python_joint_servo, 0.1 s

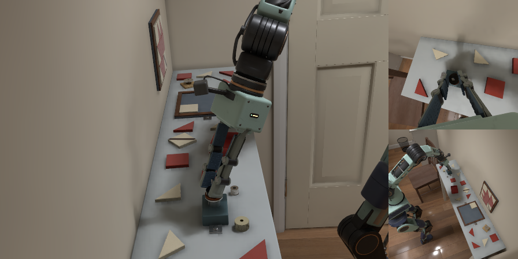R joints 26 49 47 101 -69 32 -128, 650 89 77, 42 7 -90, 14 -99 -1, 27. Torso joints 385. Base. Camera 840 725 518, -22 -87 -44, -95 29 -8
arm.servo_j([0.448, 0.847, 0.813, 1.754, -1.210, 0.551, -2.236])
arm.gripper.move(0.027)
torso.move(0.385)
base.move(0.000, 0.000, 0.000)

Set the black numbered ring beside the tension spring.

arm.servo_j([0.459, 0.835, 0.829, 1.755, -1.191, 0.563, -2.253])
arm.gripper.move(0.025)
